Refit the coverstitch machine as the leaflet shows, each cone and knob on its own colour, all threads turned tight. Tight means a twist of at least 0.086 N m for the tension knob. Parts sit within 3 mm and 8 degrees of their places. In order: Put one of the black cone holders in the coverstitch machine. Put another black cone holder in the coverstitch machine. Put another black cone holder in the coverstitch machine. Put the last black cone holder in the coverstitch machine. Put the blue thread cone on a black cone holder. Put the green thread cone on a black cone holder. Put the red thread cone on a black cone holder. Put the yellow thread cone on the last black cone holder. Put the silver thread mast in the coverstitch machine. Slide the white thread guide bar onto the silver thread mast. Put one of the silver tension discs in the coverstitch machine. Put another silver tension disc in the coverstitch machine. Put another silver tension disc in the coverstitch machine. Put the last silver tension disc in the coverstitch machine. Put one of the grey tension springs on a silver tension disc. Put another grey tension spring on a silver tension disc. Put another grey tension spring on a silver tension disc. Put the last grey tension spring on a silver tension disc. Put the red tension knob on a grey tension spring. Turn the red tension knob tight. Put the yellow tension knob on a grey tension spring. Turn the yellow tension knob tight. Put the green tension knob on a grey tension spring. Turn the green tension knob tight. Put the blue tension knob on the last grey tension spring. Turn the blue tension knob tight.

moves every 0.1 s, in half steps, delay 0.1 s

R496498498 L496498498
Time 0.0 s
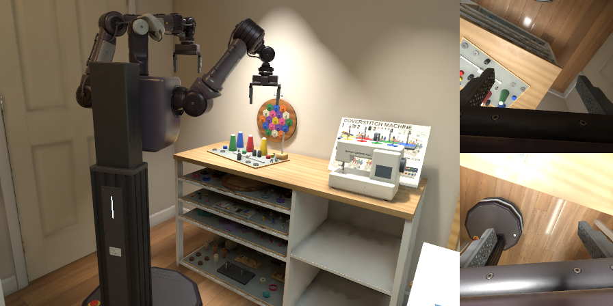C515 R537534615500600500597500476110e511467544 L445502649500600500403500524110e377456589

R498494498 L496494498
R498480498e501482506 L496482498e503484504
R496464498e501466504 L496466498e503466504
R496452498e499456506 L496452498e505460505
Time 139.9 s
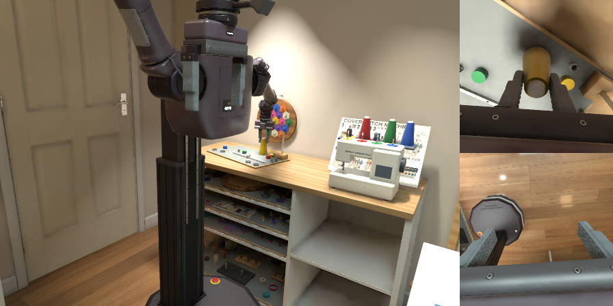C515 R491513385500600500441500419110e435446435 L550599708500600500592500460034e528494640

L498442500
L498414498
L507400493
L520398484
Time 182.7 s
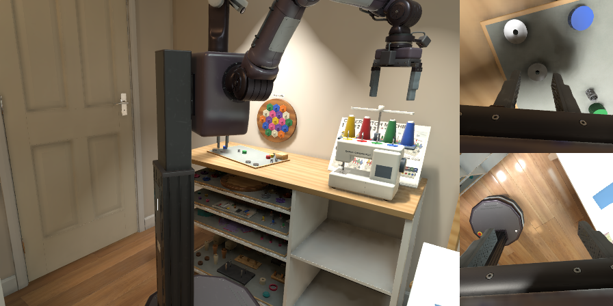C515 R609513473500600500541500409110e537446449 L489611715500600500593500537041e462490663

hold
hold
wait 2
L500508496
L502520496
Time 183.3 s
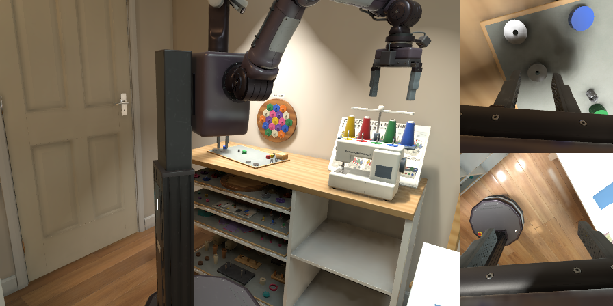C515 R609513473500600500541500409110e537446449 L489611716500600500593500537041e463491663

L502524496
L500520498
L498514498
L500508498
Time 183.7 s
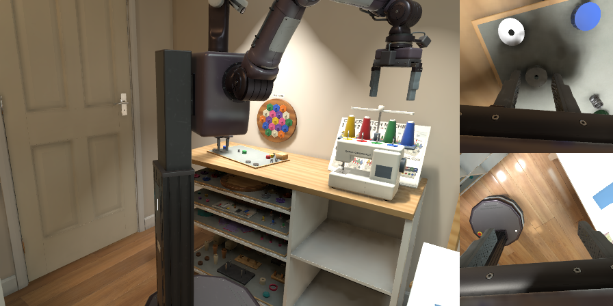C515 R609513473500600500541500409110e537446449 L490617715500600500593500537041e465494663

L498502498
hold
hold
L498498498500502500496
hold
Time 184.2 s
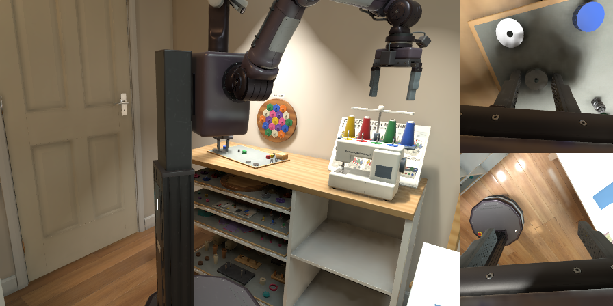C515 R609513473500600500541500409110e537446449 L490618715500600500593500536041e465495664

L500498498500500500500
hold
hold
L498496498500500500496
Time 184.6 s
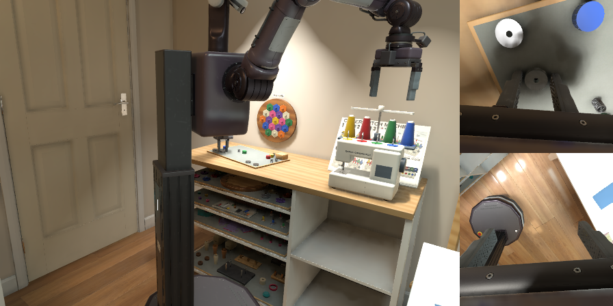C515 R609513473500600500541500409110e537446449 L490618715500600500593500536037e465495664

hold
L498498498500500500496
hold
L500496498500500500496
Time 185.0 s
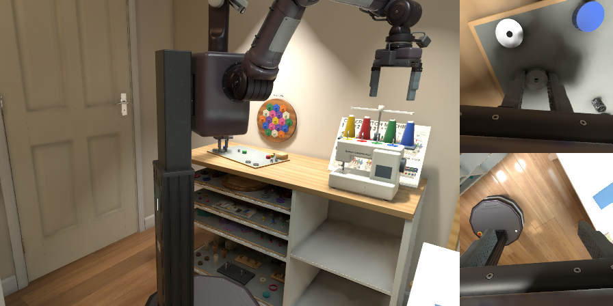C515 R609513473500600500541500409110e537446449 L490618715500600499593501536029e465495664

hold
L498498498500500500496
hold
hold
L499488496
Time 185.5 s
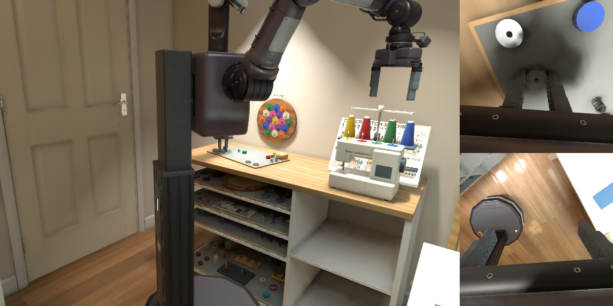C515 R609513473500600500541500409110e537446449 L490618715500600499593501536027e466495664

L499470496
L499444496
L501418492
L502402486
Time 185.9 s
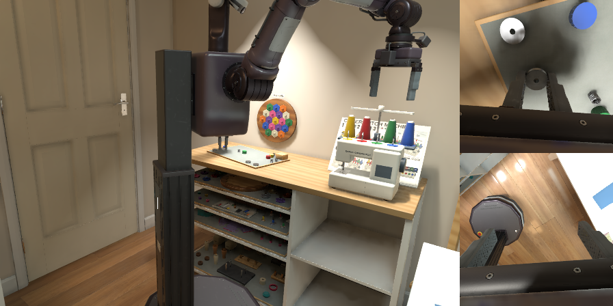C515 R609513473500600500541500409110e537446449 L490607715500600500593500536027e461488662

L500398482500500500500e477432475
L501398476e481430471
L502398470e482432467
L502400468e482436464
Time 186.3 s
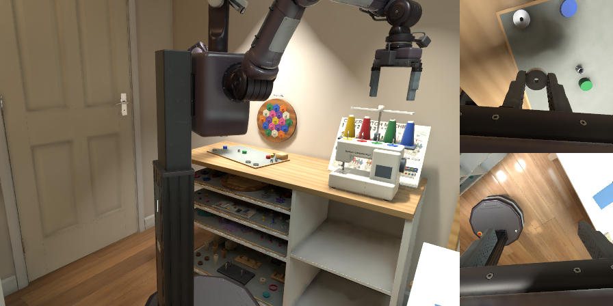C515 R609513473500600500541500409110e537446449 L491584710500600500593500536027e455472655

L502402464e485440460
L503402462e487442458
L505404462
L504412466500498500500
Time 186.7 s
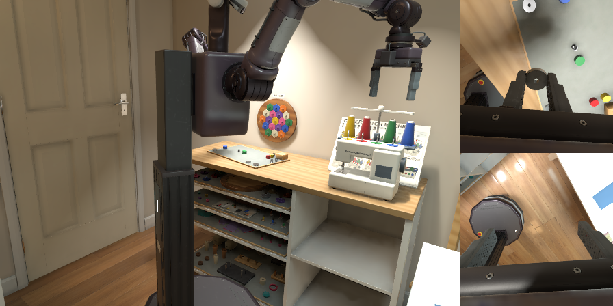C515 R609513473500600500541500409110e537446449 L491566704500600500593500536027e450459645

L504424470e486472470
L503442478e484490484
L502462484e489498493
L499480492e496500498
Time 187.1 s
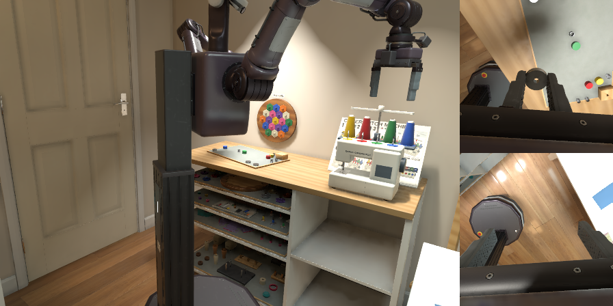C515 R609513472500600500541500409110e537446449 L492550698500600500593500537027e446455640

L499490496e502500502
L498496498
hold
hold
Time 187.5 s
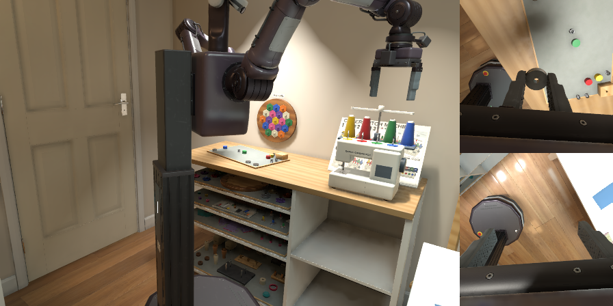C515 R609513473500600500541500409110e537446449 L492549697500600500593500537027e446455640

B500500498
B500500493
B500500485
B500500477
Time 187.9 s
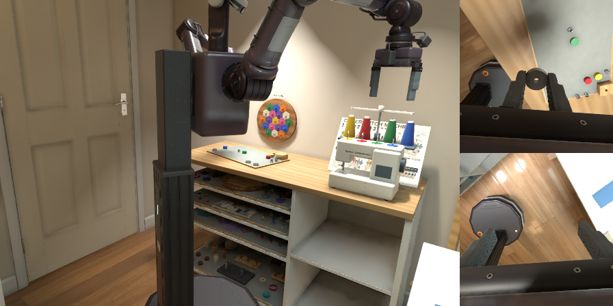C515 R607513468500600500538500407110e535446447 L497549697500600500594500534027e448455641

B500500470
B500500463
B500500456
B500500450
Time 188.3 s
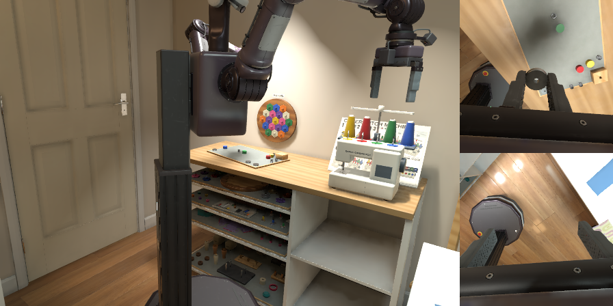C515 R600513455500600500528500404110e526446441 L515549693500600500597500524027e461455643

B500500444
B500500439
B500500434
B500500430
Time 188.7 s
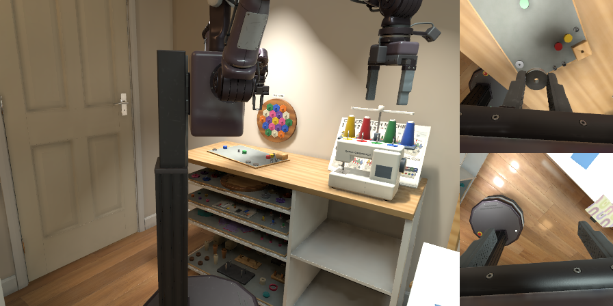C515 R581513430500600500507500400110e508446433 L548549681500600500600500503027e482455643

B500500426
B499500423
B499500421
B500500420
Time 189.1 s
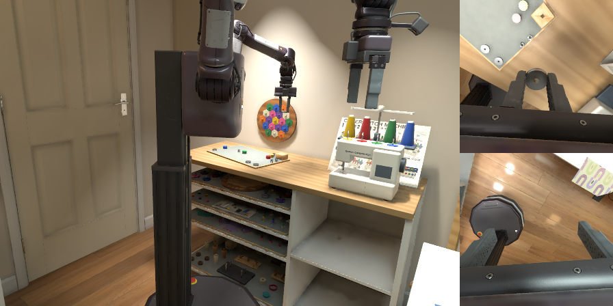C515 R553513407500600500483500402110e483446428 L582549658500600500598500479027e508455638

B500500419
B500499420
B500500420
B500500422
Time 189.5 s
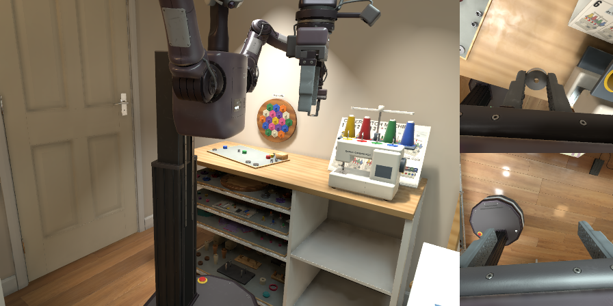C515 R524513392500600500462500408110e457446428 L607549631500600500591500458027e534455626

B500500424
B500500427
B500500430
B500500435
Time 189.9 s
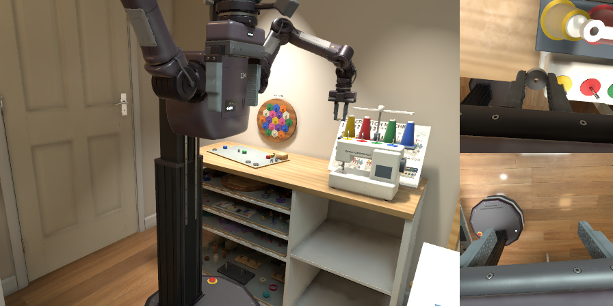C515 R487513384500600500439500420110e434446435 L629549594500600500577500436027e554455610

B500500440
B500500445
B500500451
B500500458
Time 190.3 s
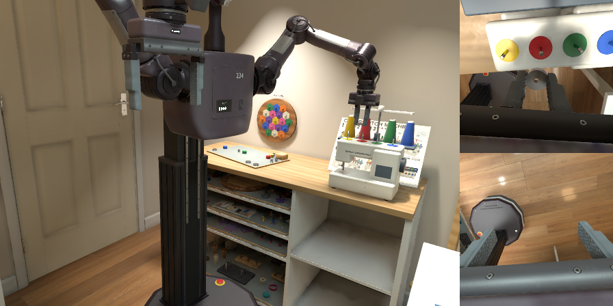C515 R463513384500600500427500431110e418446443 L637549568500600500565500424027e566455595

B500500464
B500500471
B500500479
B500500487
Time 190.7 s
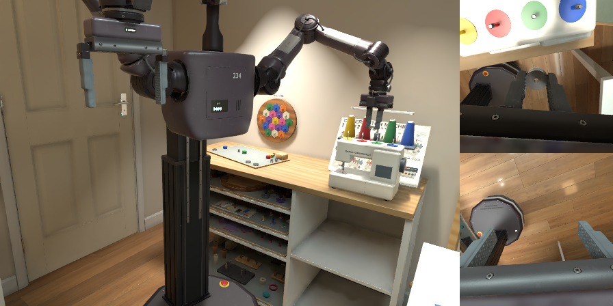C515 R452513385500600500422500437110e410446449 L639549555500600500559500420027e572455586

B500500494
hold
hold
L515502508
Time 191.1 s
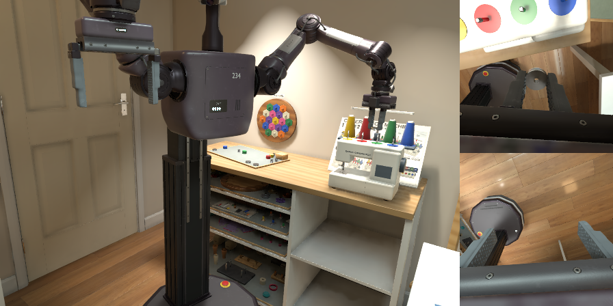C515 R450513385500600500421500438110e410446449 L639549554500600500559500419027e573455585

L534508514
L558514523
L577518530500498500500
L575518528
